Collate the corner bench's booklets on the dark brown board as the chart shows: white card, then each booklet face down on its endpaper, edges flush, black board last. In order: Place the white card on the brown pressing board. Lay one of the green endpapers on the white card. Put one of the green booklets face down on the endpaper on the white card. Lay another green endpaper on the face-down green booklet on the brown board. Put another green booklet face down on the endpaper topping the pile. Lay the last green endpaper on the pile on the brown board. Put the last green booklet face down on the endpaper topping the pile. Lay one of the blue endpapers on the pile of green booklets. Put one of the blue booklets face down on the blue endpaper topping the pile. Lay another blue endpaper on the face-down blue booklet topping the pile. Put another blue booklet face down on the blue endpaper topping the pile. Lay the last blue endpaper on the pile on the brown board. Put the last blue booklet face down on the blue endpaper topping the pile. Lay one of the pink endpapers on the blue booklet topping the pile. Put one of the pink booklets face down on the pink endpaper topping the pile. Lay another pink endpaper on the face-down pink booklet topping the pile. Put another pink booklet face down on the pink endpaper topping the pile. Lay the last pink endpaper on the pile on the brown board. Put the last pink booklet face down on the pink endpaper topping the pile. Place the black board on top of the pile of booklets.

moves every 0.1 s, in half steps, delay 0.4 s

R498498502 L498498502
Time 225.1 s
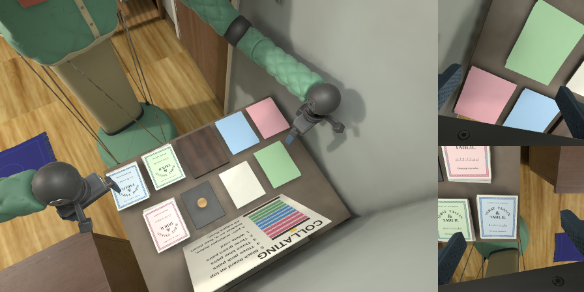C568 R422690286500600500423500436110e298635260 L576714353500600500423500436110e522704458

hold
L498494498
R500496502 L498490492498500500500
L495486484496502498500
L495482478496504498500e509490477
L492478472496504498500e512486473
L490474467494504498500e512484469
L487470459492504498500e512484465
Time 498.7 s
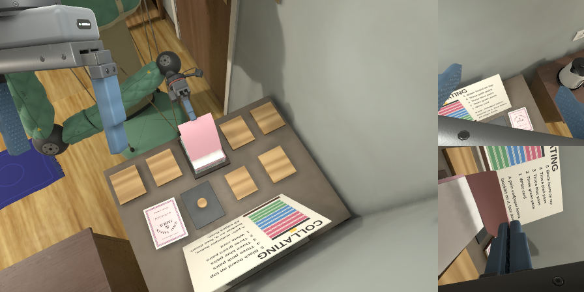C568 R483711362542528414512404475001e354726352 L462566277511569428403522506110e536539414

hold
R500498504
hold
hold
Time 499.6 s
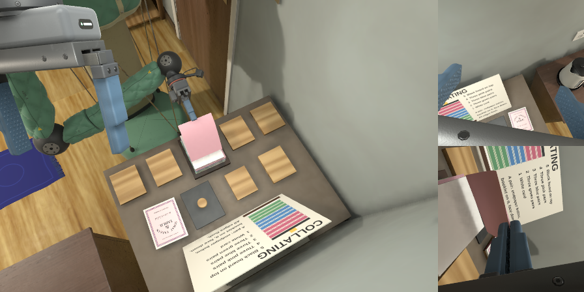C568 R484711363542528413512404475001e354727352 L463566277511569428403521506110e536539414

R500568502529500514500e493508518
R495572510537500518500e495510522
R491566521539500518500
R491550521535500516500
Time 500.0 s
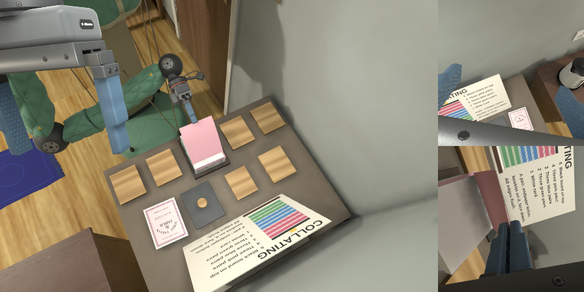C568 R484720362540538417516408465001e352728355 L463566278511569428403521506110e536539414

R495536514525500513500
R496524508519500509500
R496516506512500505500
hold
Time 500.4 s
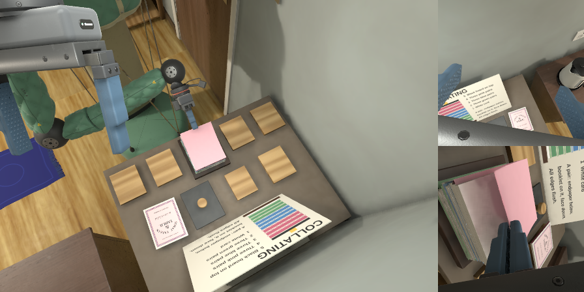C568 R483733365535560428526420445001e351730359 L463566277511569428403521506110e536539414

hold
R500498502
hold
hold
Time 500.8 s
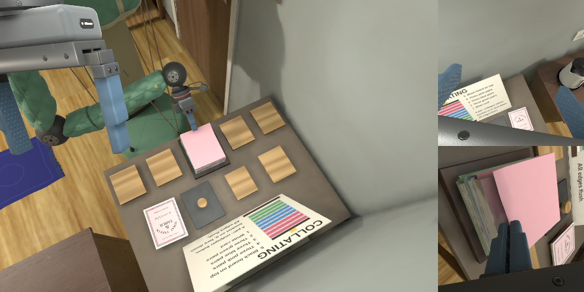C568 R483738366531570436530429436001e350732363 L463566278511569428403521506110e536539414

hold
R500498502500500500515
R500498502500500500513
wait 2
R496496506
R495496512
R493496516
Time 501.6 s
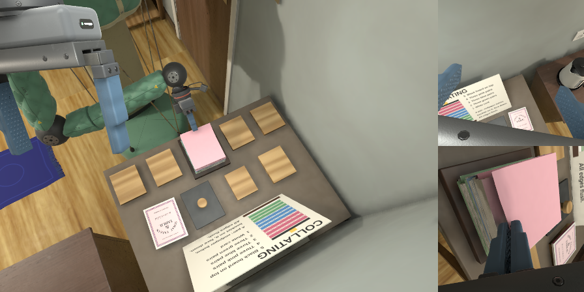C568 R483738366531570436530429436016e350732363 L463566278511569428403521506110e536539414

R491496519
R493486514498500500500
R498466506494500498500
R502448500490500495500
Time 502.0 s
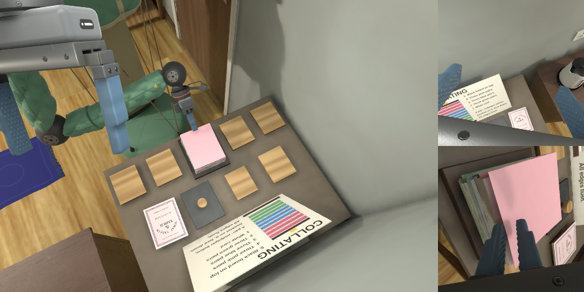C568 R482738367531571436530429436014e350732364 L463566277511569428403521506110e536539414

R502442498490500495500e521492479
R500452500492500496500
hold
R500492502
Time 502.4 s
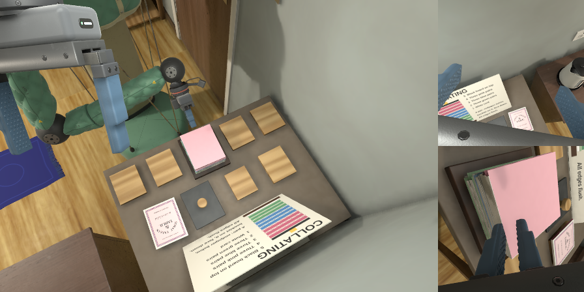C568 R481735369531569435530428437014e350732364 L463566278511569428403521506110e536539414

hold
hold
R491496483505514484520
R482496463514530465500
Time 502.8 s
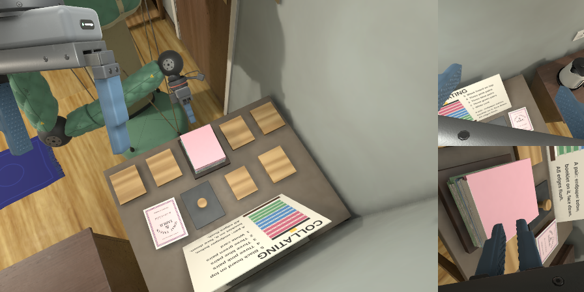C568 R481726369533565431528424442014e353731362 L463566277511569428403521506110e536539414

R473496450519544451500
R468496444523550445500
R466496438526554438500e449514555
R464496430528558432500e452514563
R466494428530560430500e458514573
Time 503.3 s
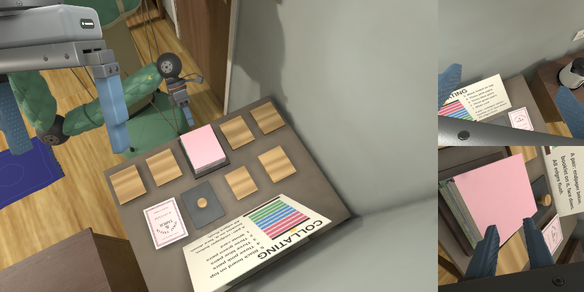C568 R480726365533564431513424436034e349732365 L463566278511569428402521506110e536539414

R463496426530562428500e469514582
R464496428530560430500e479512583
R466498432530558432500e491512587
R466504432530558432500e502510590
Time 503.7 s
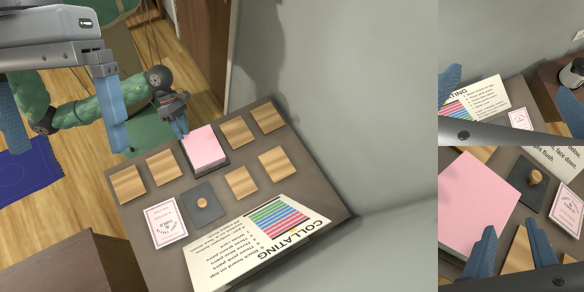C568 R472725349535563430449450430034e335736382 L463566278511569428403521506110e536539414

R466514430530558430500e512510593
R463528426532562426500e522508603
R461540424533562424500e536506604
R461548424534562426500e550502601
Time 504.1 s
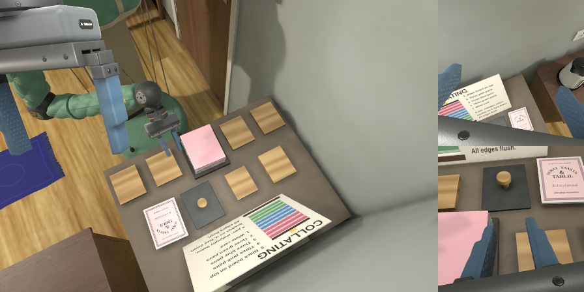C568 R466725335535562430413494451034e331738395 L463566277511569428403521506110e536539414

R464554428532560428500e564500592
R466552434530554432500
R470550442526548438500e559498546
R475540453523540450500e535500514
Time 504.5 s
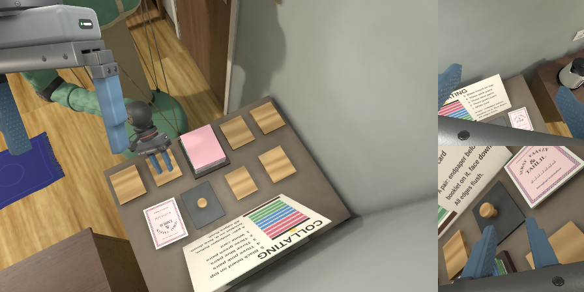C568 R458731319537560429413549497034e334739417 L463566277511569428403521506110e536539414

R482528465516528463500e522502497
R491514481509516479500e516502495
R498504494504506492500e514502495
hold
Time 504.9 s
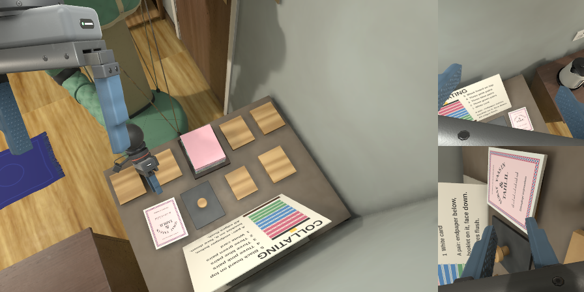C568 R451742305537558428453579540034e345739433 L463566278511569428402521506110e536539414

hold
hold
hold
hold
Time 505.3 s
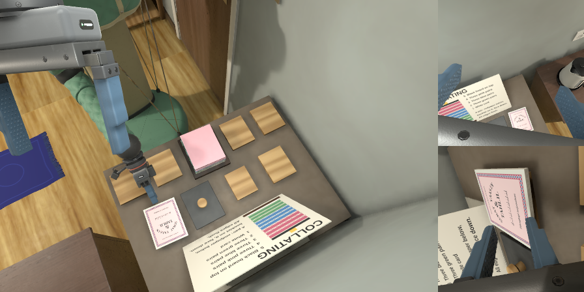C568 R449746299538558428474582551034e347739434 L463566277511569428403521506110e536539414

hold
R502496502
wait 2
R498498502
Re497502484
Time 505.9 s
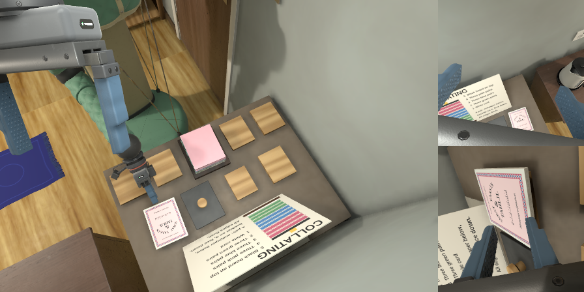C568 R449746299538558428474582551034e347739434 L463566278511569428403521506110e536539414

Re482504469
Re471504460
R500496500e469504454
R502496498e473502452
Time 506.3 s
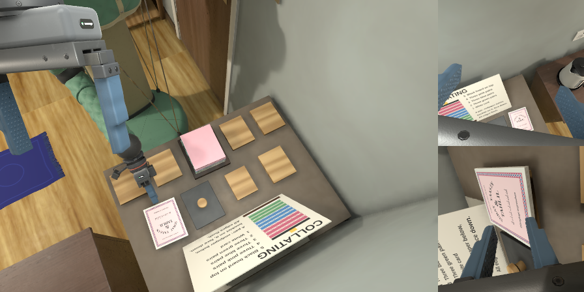C568 R449746300538558428473582551034e347739434 L463566278511569428403521506110e536539414

R518488463496506498500e519506443
R541476421494512496500e574510433
R543484421494510498500e593506452
R527504450e567502476
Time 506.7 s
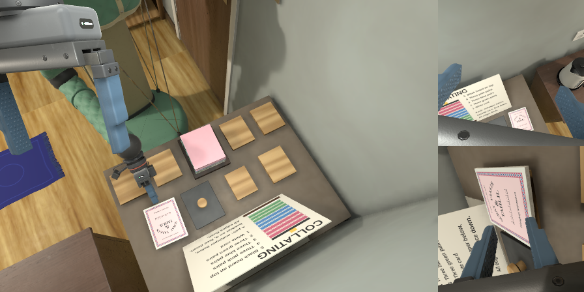C568 R449746299538558428474582551034e342739428 L463566278511569428403521506110e536539414

R509522483e528500492
R502524494e511500491
R498520498e507500492
R498514500e507500492
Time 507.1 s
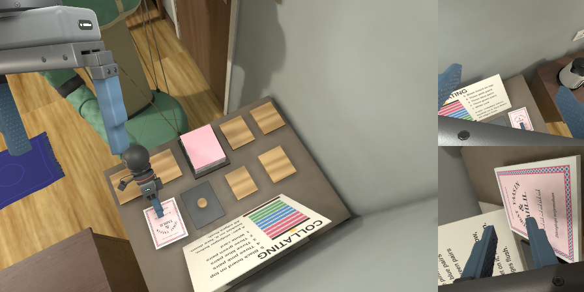C568 R457745285534555424477584550034e353741418 L463566277511569428402521506110e536539414

R498506504e506500494
R498502506
R498502508
R497500510
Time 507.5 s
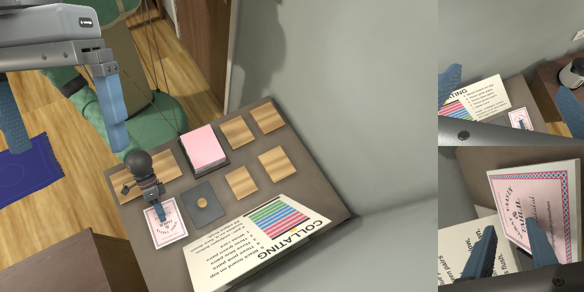C568 R457750284534555423478584550034e353741418 L462565278511569428403522506110e536539414

R497496510502500500500
R496488508
R489484525
R477482553502500502500e484498533
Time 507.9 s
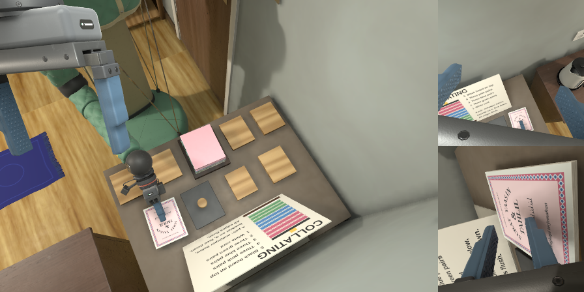C568 R457750285534554423478584549033e353740420 L463566277511569428402521506110e536539414

R469486576504500502500e473496552
R465488580504500502500e471492556
R475492558e484494539
R489496525e499498510
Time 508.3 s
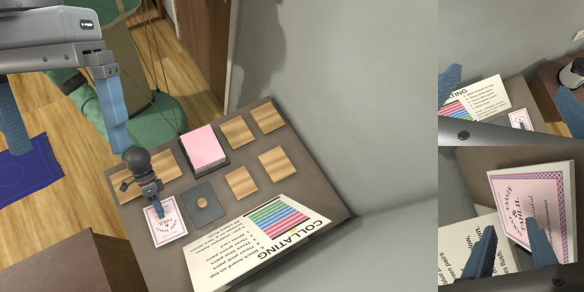C568 R455748288534555424478583550034e352740421 L463566277511569428403521506110e536539414

hold
hold
hold
hold
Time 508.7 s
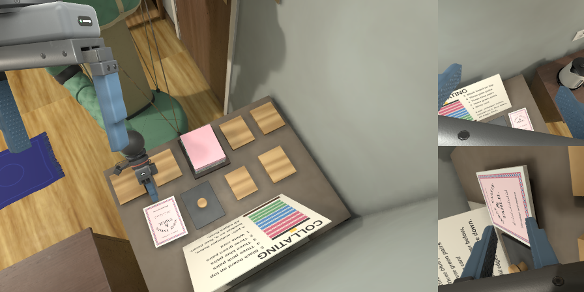C568 R449746302534557425477582552034e346739433 L463565278511569428403522506110e536539414

R498496504500500500500
R496496506
hold
hold
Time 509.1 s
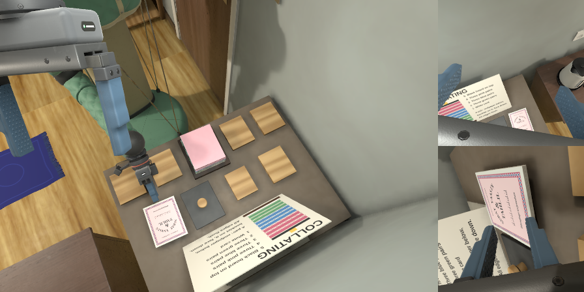C568 R449747301533557425477582552034e346739433 L463566277511569428402521506110e536539414

hold
R504504496498500500500
R505512492496500498500
R505518490
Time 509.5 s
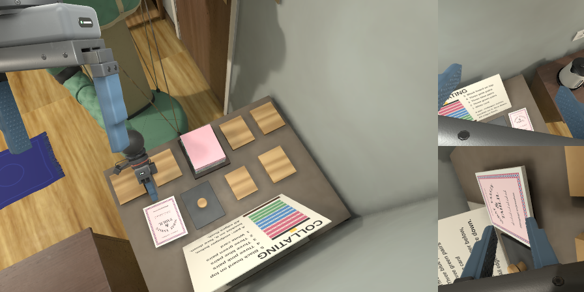C568 R449746302533557425477582552034e345739434 L463565278511569428403521506110e536539414

R504520492496500498500
R502524496
R500526500e504500492
R502518498e503502488
